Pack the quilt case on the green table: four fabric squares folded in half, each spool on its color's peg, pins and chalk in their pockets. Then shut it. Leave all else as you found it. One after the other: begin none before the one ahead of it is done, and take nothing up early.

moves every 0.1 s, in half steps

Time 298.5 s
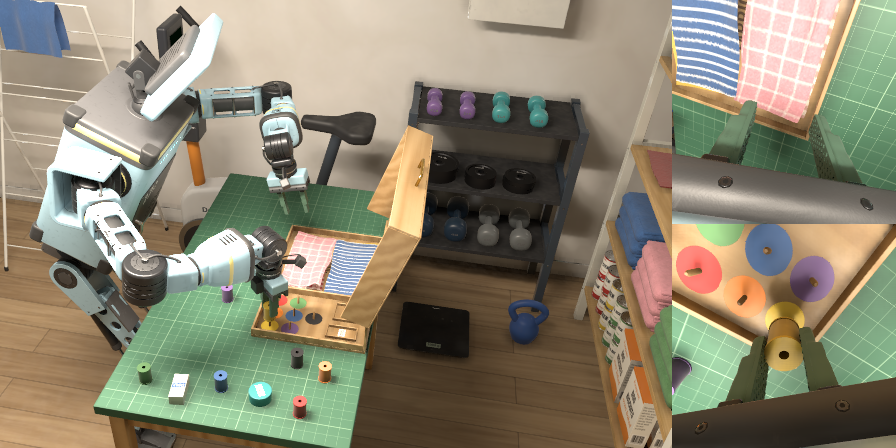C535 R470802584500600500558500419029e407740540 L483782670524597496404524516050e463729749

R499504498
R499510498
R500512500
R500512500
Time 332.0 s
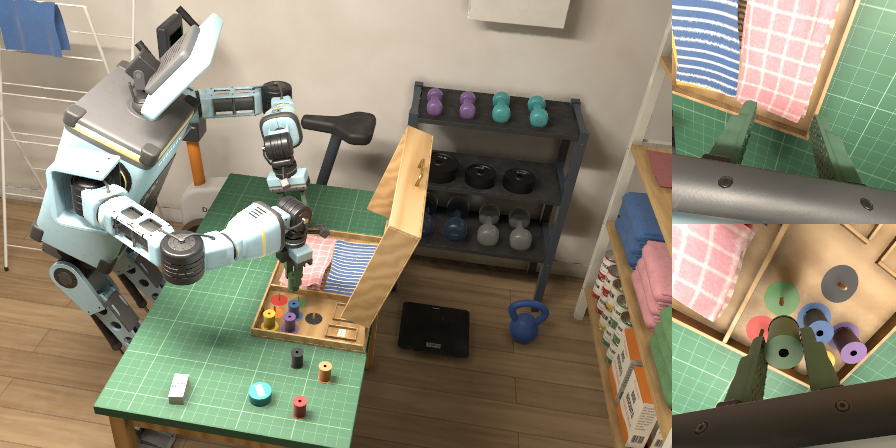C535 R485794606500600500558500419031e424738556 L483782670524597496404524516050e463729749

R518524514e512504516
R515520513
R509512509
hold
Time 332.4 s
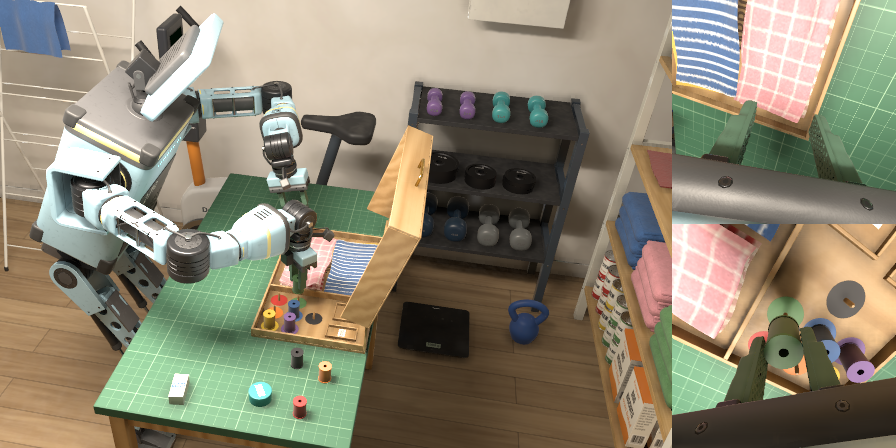C535 R487797608500600500558500419031e427739559 L483782670524597496404524516050e463729749

hold
hold
R502508499
R502516499
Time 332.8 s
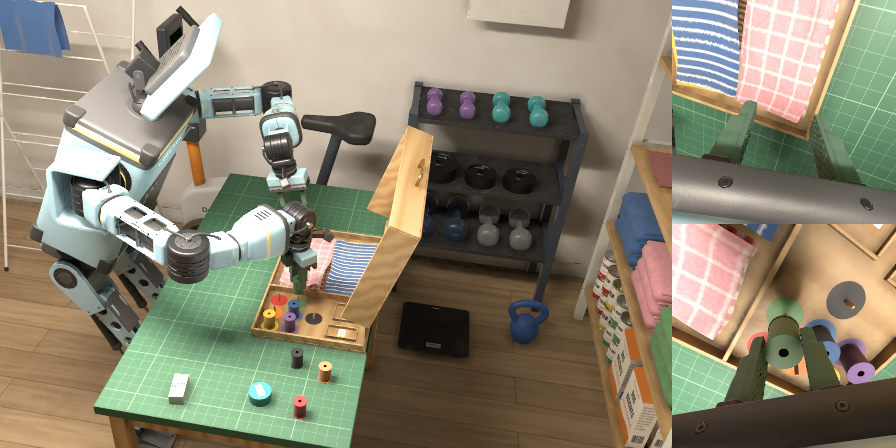C535 R488799608500600500558499419031e427739559 L483782670524597496404524516050e463729749

R501520497
R501518497
R500512500
R500504500
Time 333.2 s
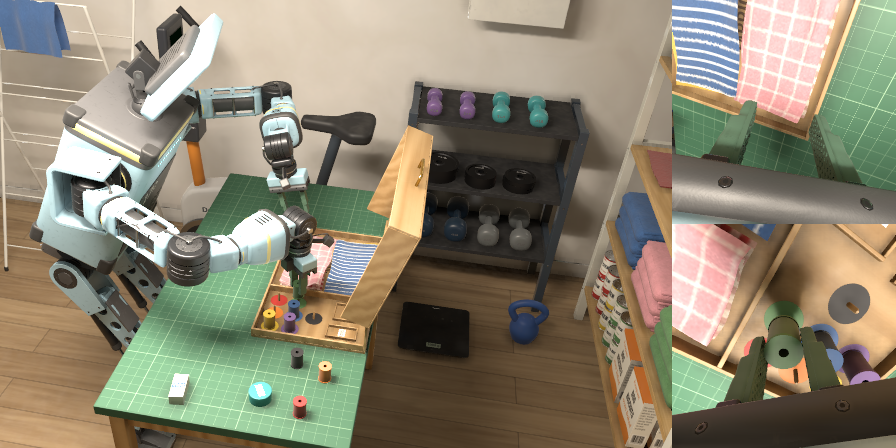C535 R488802608500600500558500419031e427741559 L483782670524597496404524516050e463729749

hold
hold
R500504500
R500510500501500502500
R500512500
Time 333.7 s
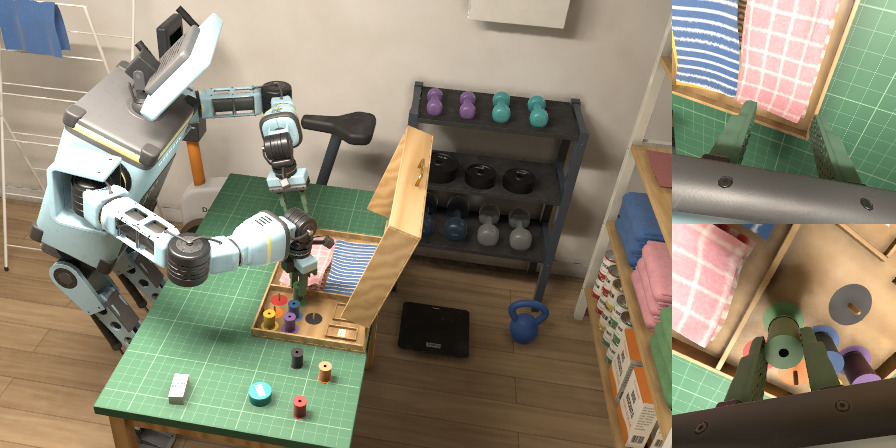C535 R488803607500600500558500419031e427742559 L483782670524597496404524516050e463729749

R500512500
R500516500
R500520500
R500522500
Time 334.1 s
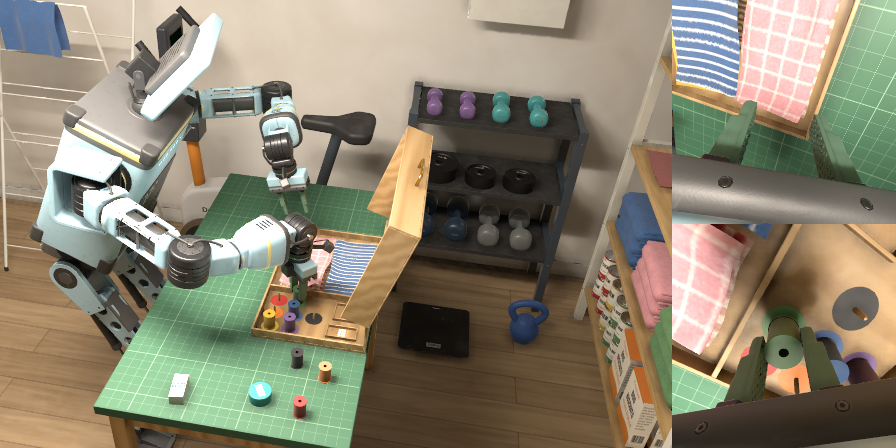C535 R488806608500600500558500419031e427744560 L483782670524597496404524516050e463729749

R500520500
R500512500
hold
hold
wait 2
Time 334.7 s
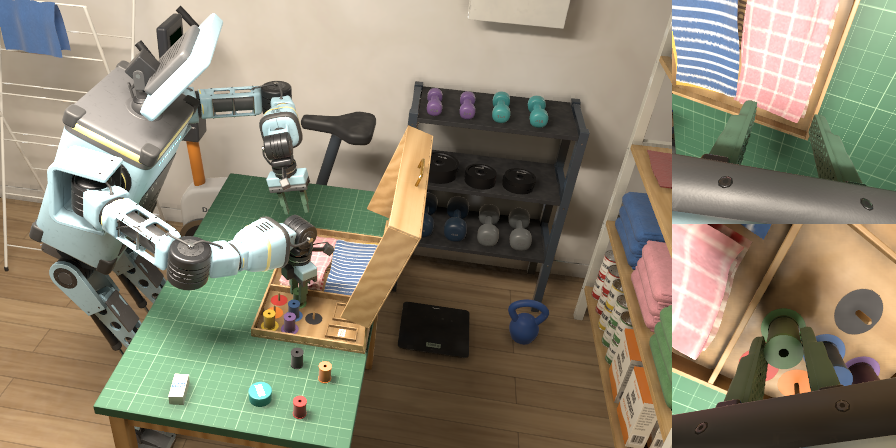C535 R488809608500600500558500419031e427745560 L483782670524597496404524516050e463729749

R500504500500500500512
hold
hold
hold
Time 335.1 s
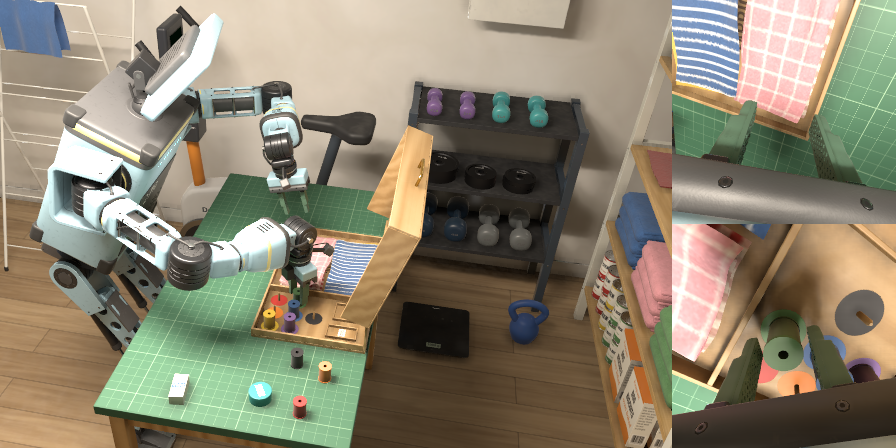C535 R488809608500600500558500419043e427745560 L483782670524597496404524516050e463729749

R500496500
R500478500
R500460500500500500503
R500450500
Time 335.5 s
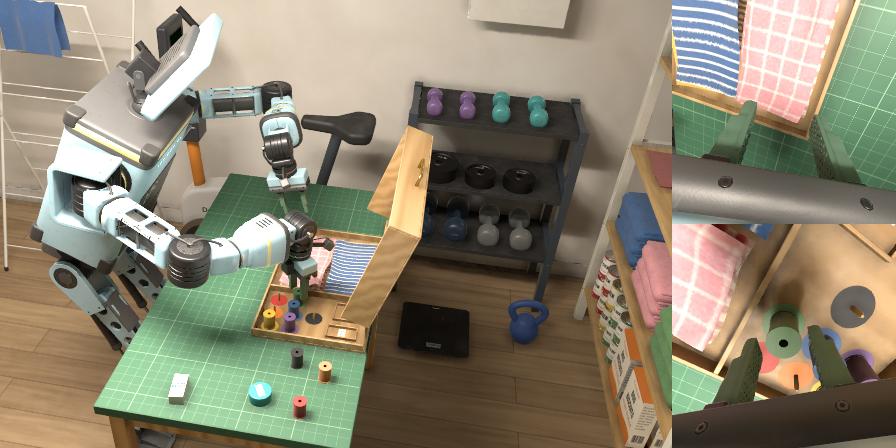C535 R488803608500600500558500419046e427743560 L483782670524597496404524516050e463729749

R500452500e500472496
R500472500
R500492500
hold
hold
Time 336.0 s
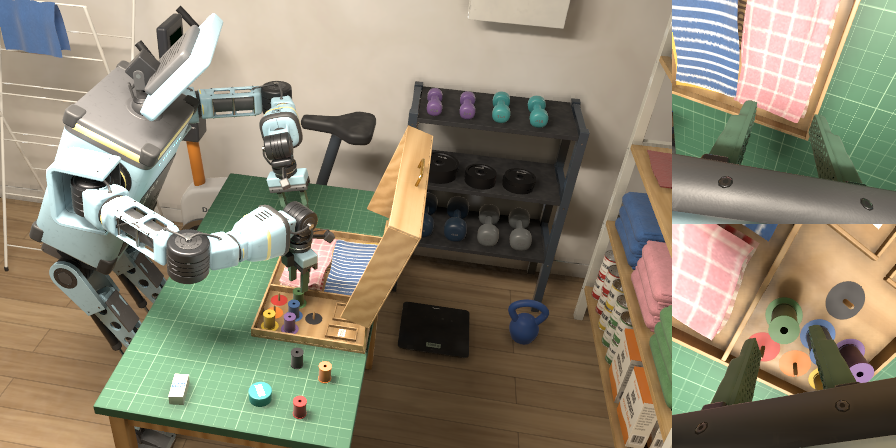C535 R488798608500600500558500419046e427740559 L483782670524597496404524516050e463729749

hold
hold
R502494481500500500504
R501486462500500500508
R500482455
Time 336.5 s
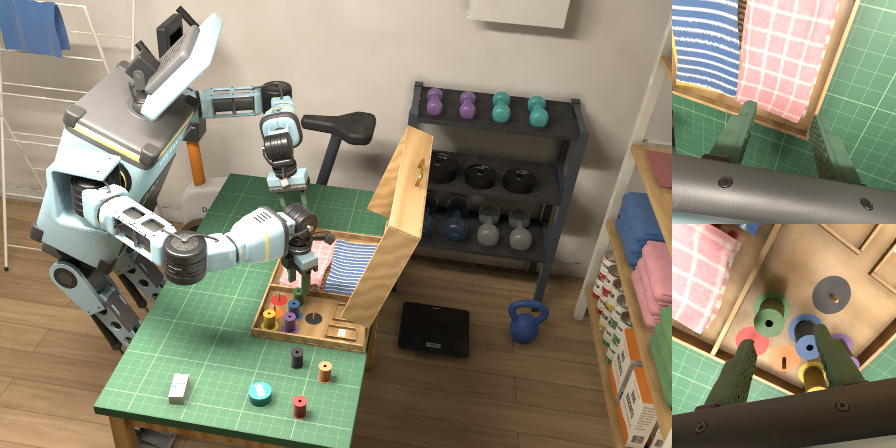C535 R488796602500600500558500419054e426739557 L483782670524597496404524516050e463729749

R501486453
R504494440
R504502427
R503508419e473496471
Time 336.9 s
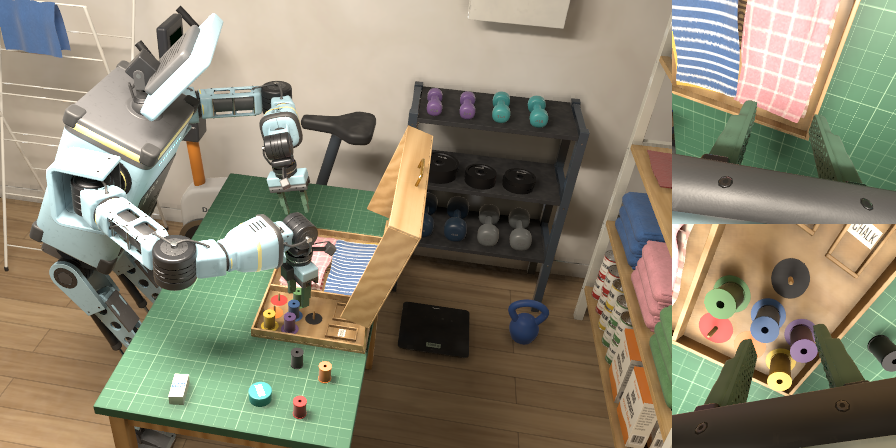C535 R489796588500600500558500419054e421738552 L483782670524597496404524516050e463729749

R503508419
R504506418
R505508420
R505506420499500498500
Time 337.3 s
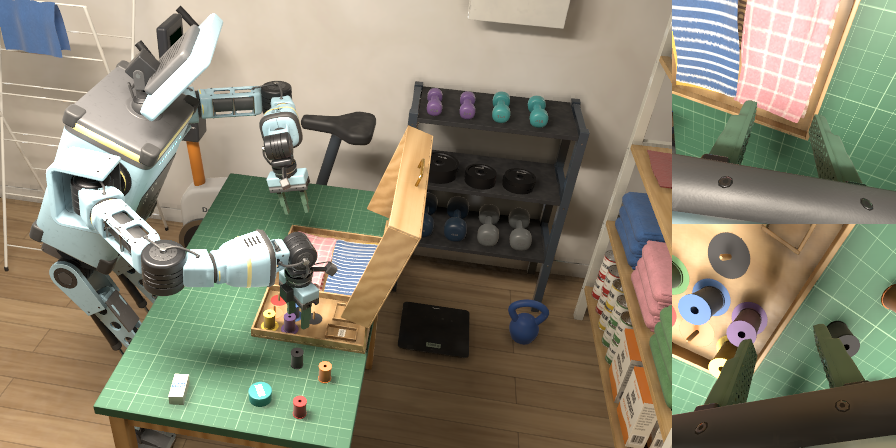C535 R489797570500600500558501419054e416738547 L483782670524597496404524516050e463729749

R504506420
R504508416
R503508425e492496493
R502504454
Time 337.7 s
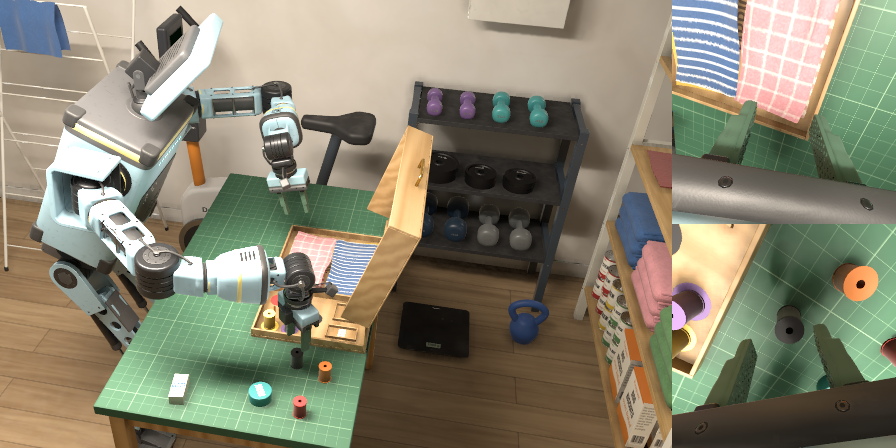C535 R490798555500600501558501419054e413739545 L483782670524597496404524516050e463729749

hold
R500500500
hold
R500504500498500501497
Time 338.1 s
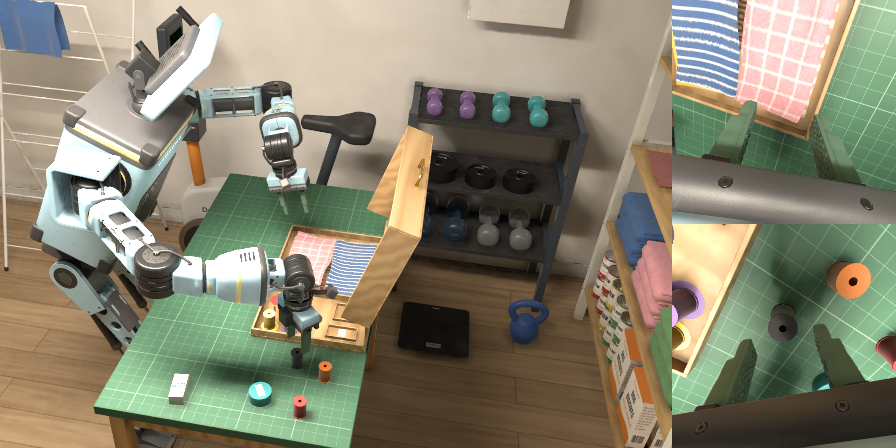C535 R490798553500600500558500419054e413738544 L483782670524597496404524516050e463729749

R498520501
R499538503500500500497
R498546501
R498542501
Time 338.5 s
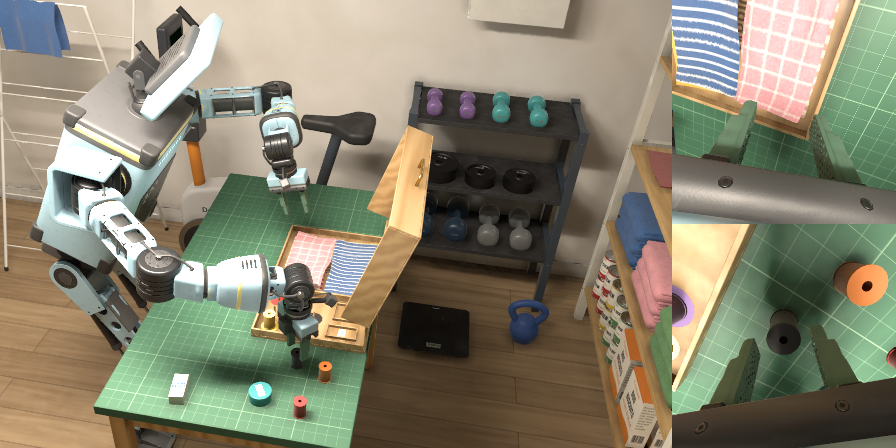C535 R490806553500600500559500419048e413741545 L483782670524597496404524516050e463729749

R498532501
R500520500
R500514500
R500512500500500500497
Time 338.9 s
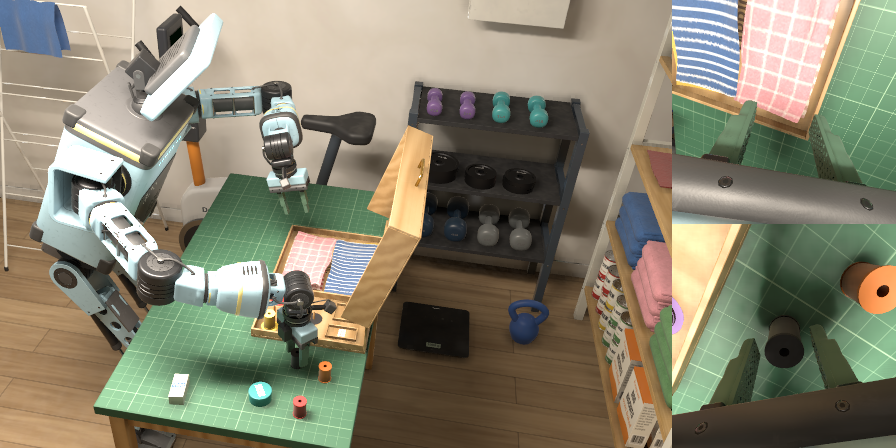C535 R490811553500600500559500419048e413744545 L483782670524597496404524516050e463729749

R500508500
hold
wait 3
R500500500500500500497
hold
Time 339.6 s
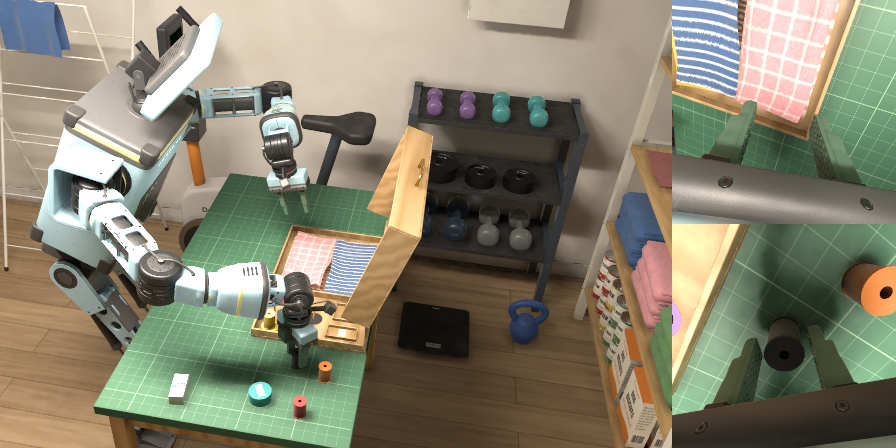C535 R490812553500600500559500419044e413744546 L483782670524597496404524516050e463729749

hold
R500500500500500500497
hold
R500500500500500500497
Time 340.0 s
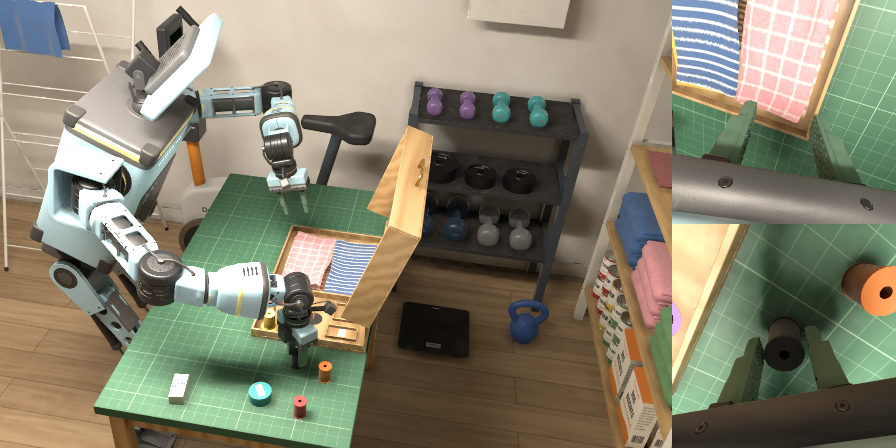C535 R490812553500600500559500419036e413744546 L483782670524597496404524516050e463729749

hold
R500500500500500500497
hold
R500500500500500500497
hold
R500500500500500500497
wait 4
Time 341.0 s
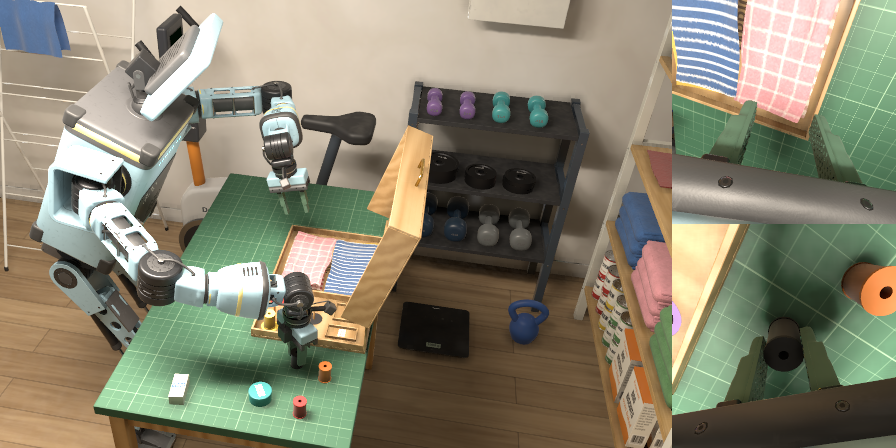C535 R490812553500600500559500419031e413744546 L483782670524597496404524516050e463729749

R500486500
R500472500
R500466500
R501468502
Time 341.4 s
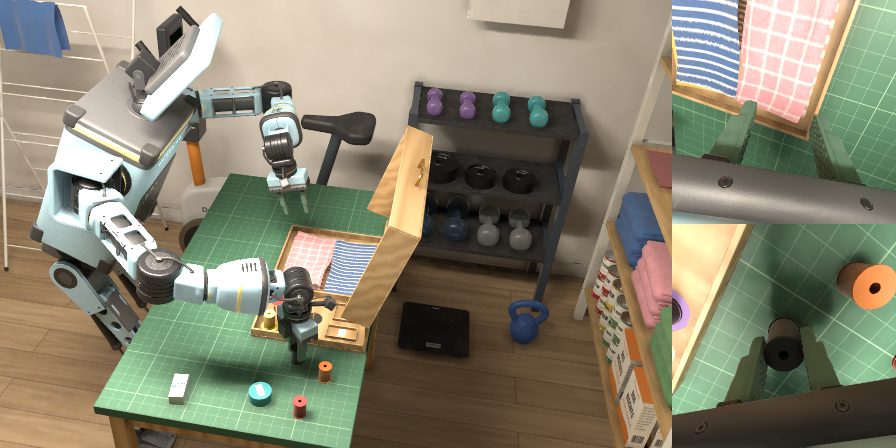C535 R490807553500600500559500419031e413743545 L483782670524597496404524516050e463729749

R501462506
R503456510e501474497
R503452512
R504456518
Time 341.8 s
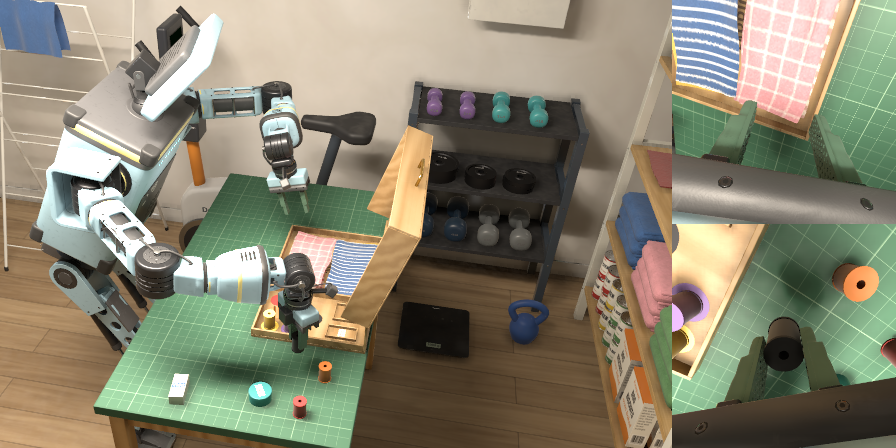C535 R490799555500600500558500419031e413738544 L483782670524597496404524516050e463729749

R509470540
R515488562
R517496572
R516496574
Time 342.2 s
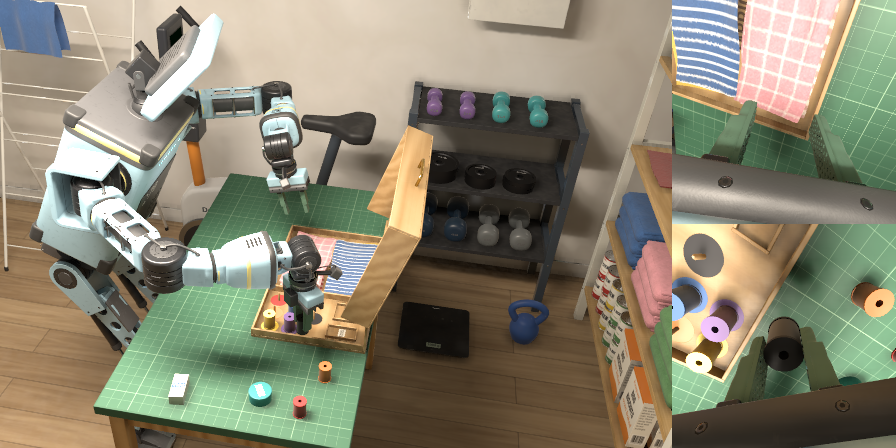C535 R492794565500600500558500419031e417737548 L483782670524597496404524516050e463729749

R515496573
R516496570e528494531
R516496570e529492533
R515496568
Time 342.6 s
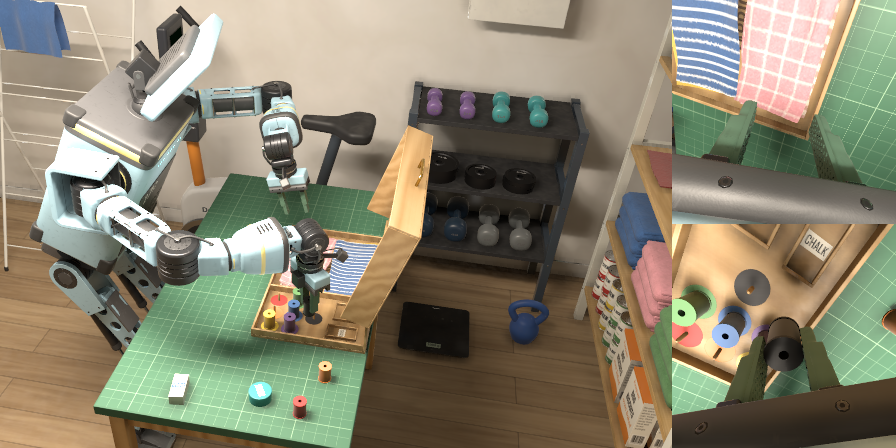C535 R496792583500600500558500419031e424736555 L483782670524597496404524516050e463729749

R511508550
R508518530
R506524522
R505522520
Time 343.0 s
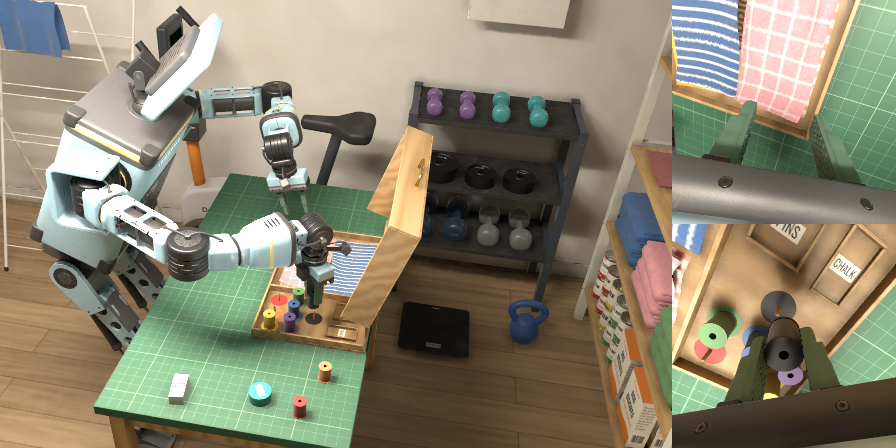C535 R498795591500600500558500419031e428738560 L483782670524597496404524516050e463729749

R503514514
hold
hold
hold
hold
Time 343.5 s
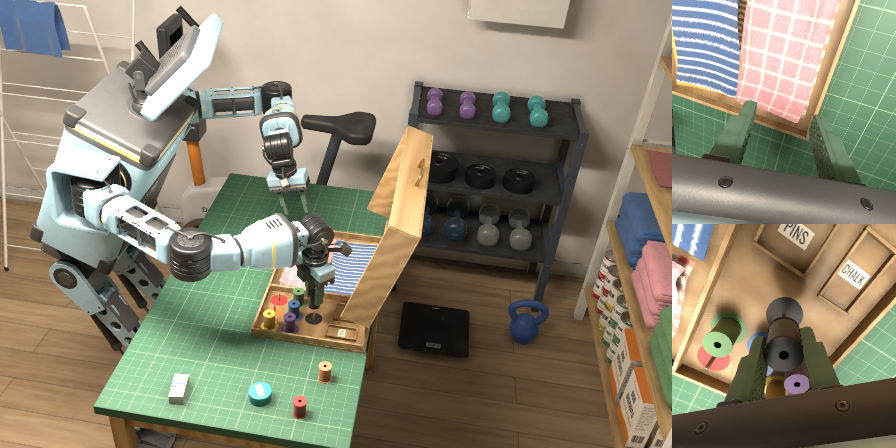C535 R499797593500600500558500419031e428739561 L483782670524597496404524516050e463729749

R500508500
R499518498
R499522498
R499518498
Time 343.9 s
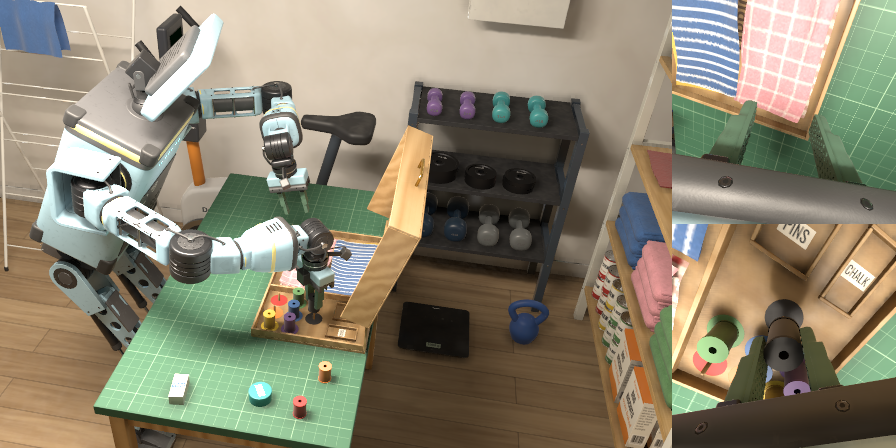C535 R499801593500600500558500419031e428741561 L483782670524597496404524516050e463729749

R498512501
R500504500
hold
hold
R500504500
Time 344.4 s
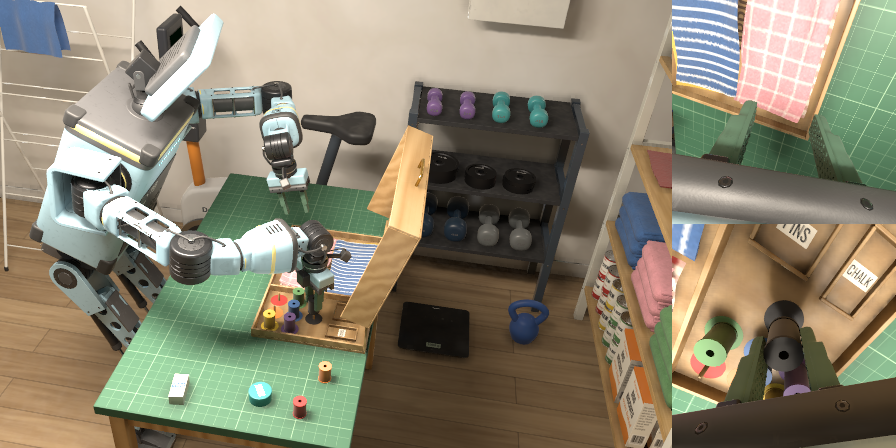C535 R499802593500600500558500419031e428741561 L483782670524597496404524516050e463729749

R500510500
R500512500
R500512500
R500516500
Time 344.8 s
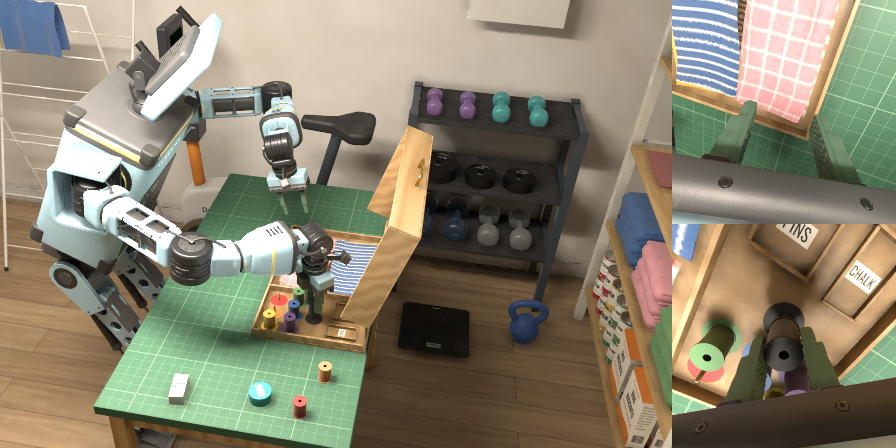C535 R499804593500600500559500419031e428742561 L483782670524597496404524516050e463729749

R500520500
R500522500
R500520500
R500512500
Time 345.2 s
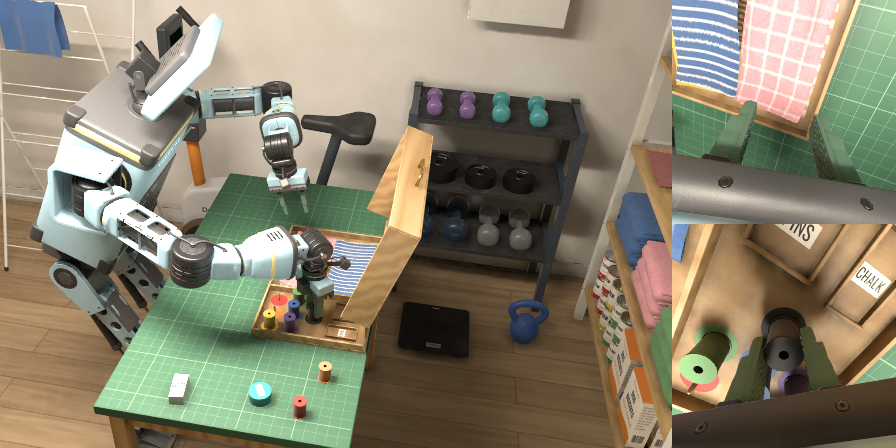C535 R499809593500600500558500419031e428745562 L483782670524597496404524516050e463729749

hold
hold
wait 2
R500500500500500500512
hold
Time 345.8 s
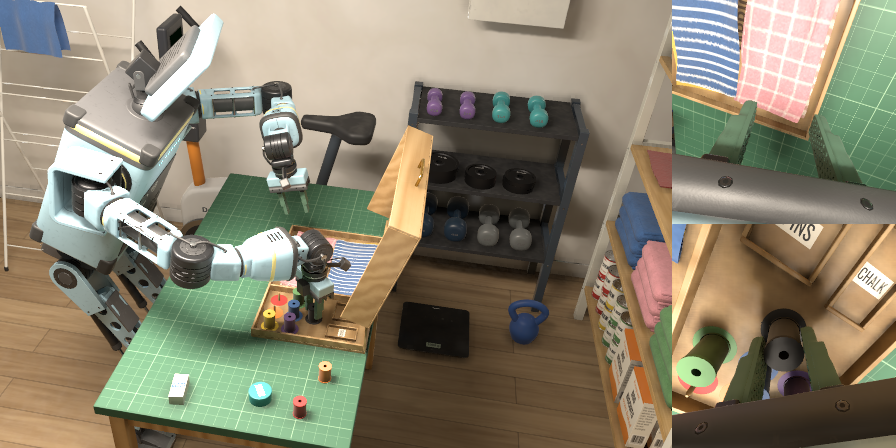C535 R499809593500600500558500419039e428745562 L483782670524597496404524516050e463729749

hold
hold
R500496500
R500478500e501484497
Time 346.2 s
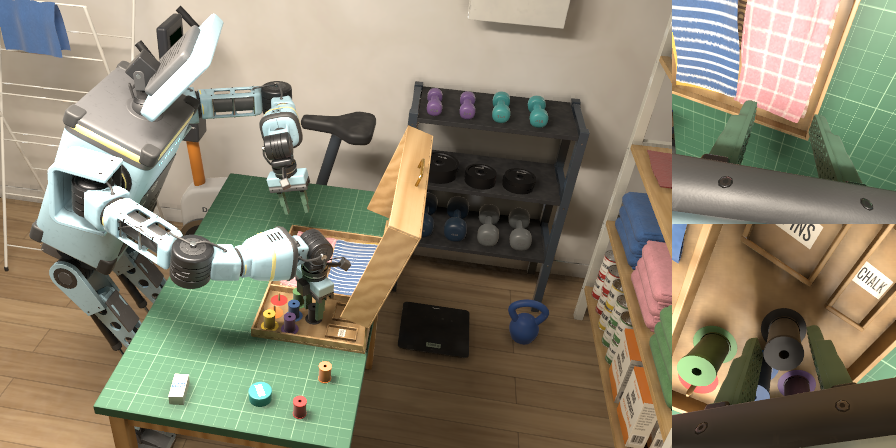C535 R499809593500600500559500419043e428745562 L483782670524597496404524516050e463729749

R500460500500500500503e500474496
R500450500
R500454500
R500472500
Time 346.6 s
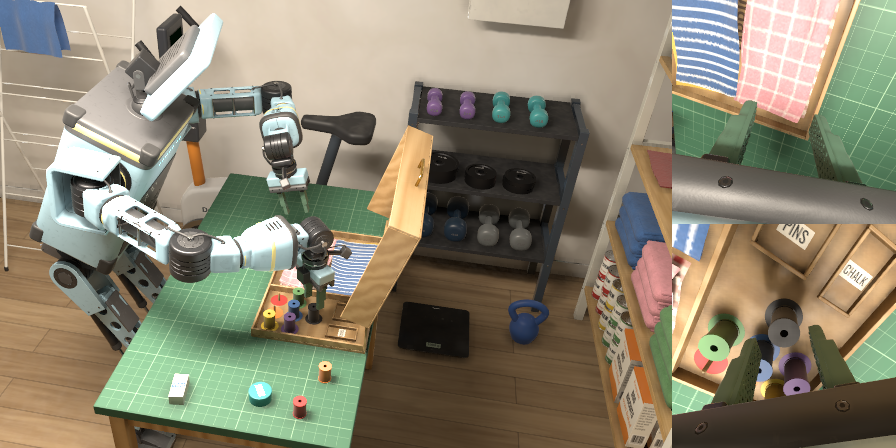C535 R499799593500600500558499419046e428740561 L483782670524597496404524516050e463729749

hold
R500500500
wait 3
R487484478500500500508
R474470451
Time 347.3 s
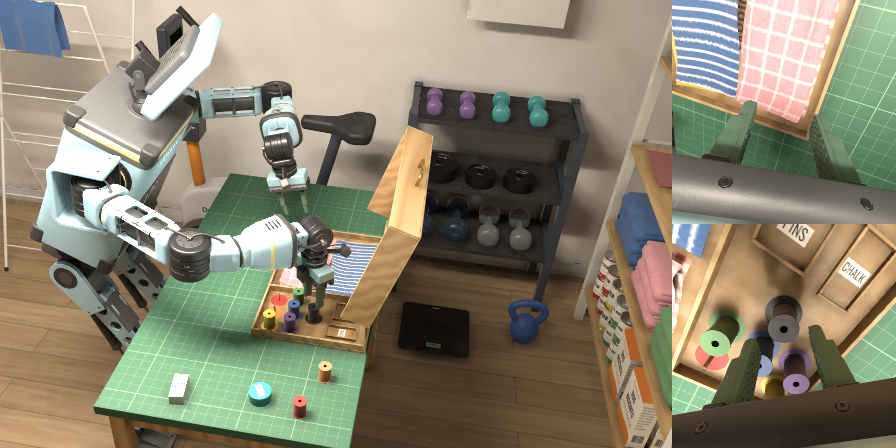C535 R498797591500600499559500419047e427739559 L483782670524597496404524516050e463729749

R471476432
R472492425
R475500421e462494458
R477498420e462492463
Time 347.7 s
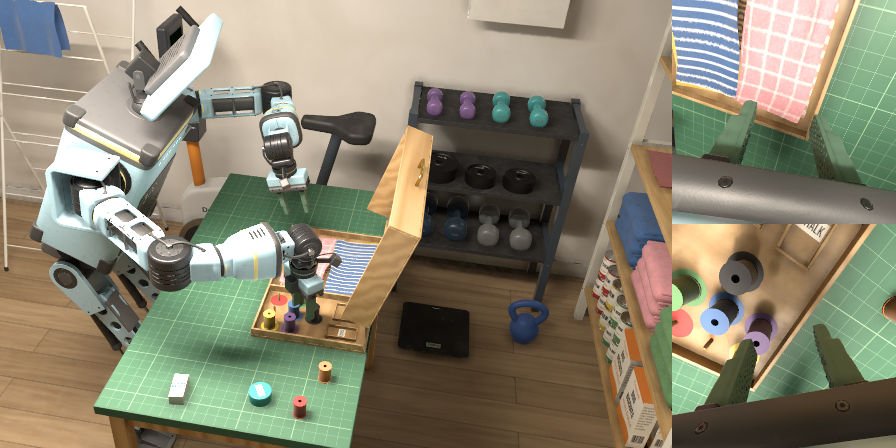C535 R491794575500600500558500419054e418737549 L483782670524597496404524516050e463729749

R476496418e461494466
R477498426
R486502453
hold
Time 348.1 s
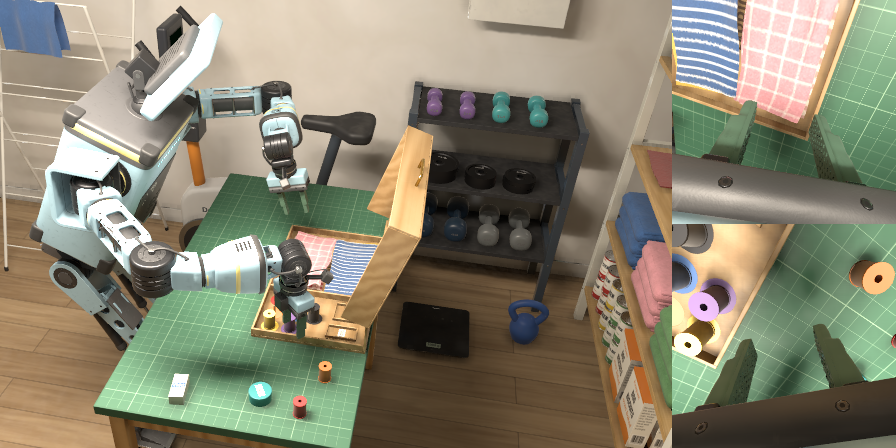C535 R487794560500600500558500419054e411736543 L483782670524597496404524516050e463729749

R500500500
hold
B501499500
B505494500
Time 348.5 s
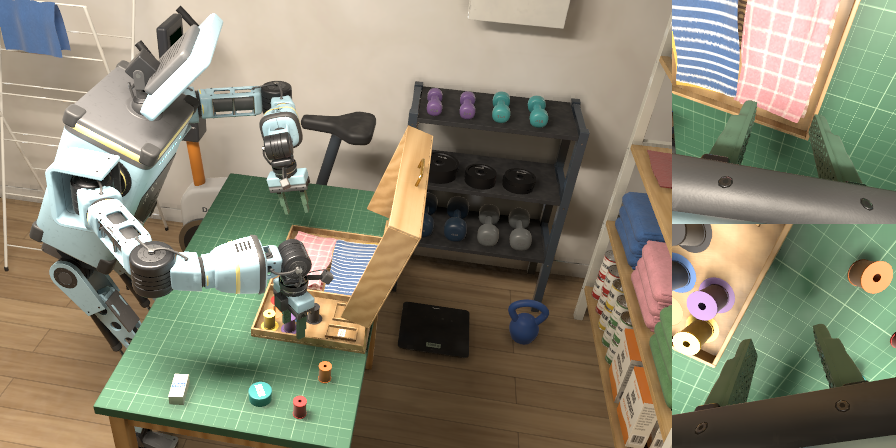C535 R487793560500600500558500419054e411736543 L483782670524597496404524516050e463729749

B513487500
B521479500
B526475500
B525476500
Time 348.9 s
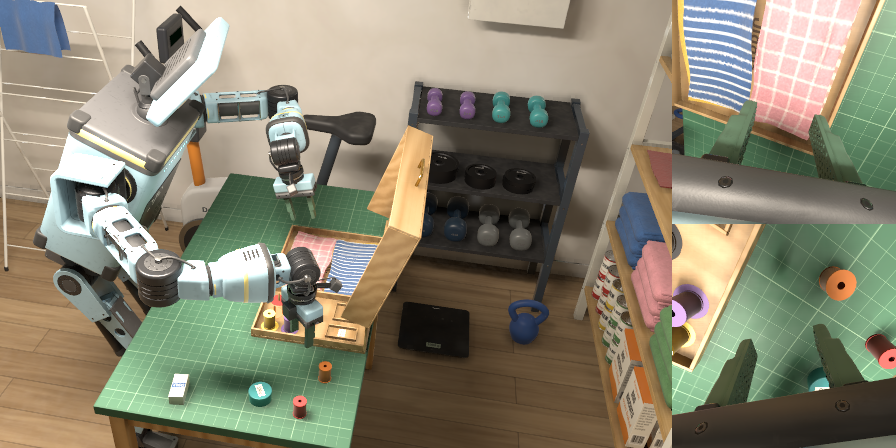C535 R494794551500600500558500419054e418736534 L490782660524597496404524516050e470729740

B519481500
B510490500
hold
L496498506500500500500
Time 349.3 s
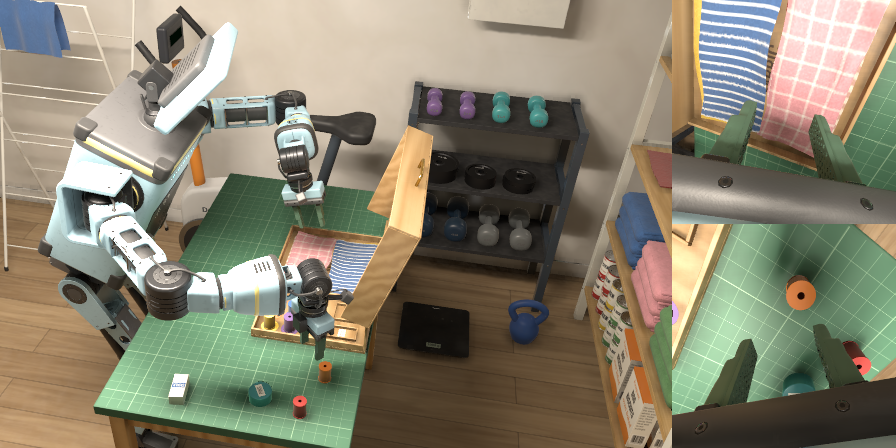C535 R499794544500600500558500419054e423736527 L495782653524597496404524516050e474729734

hold
L501500497
hold
hold
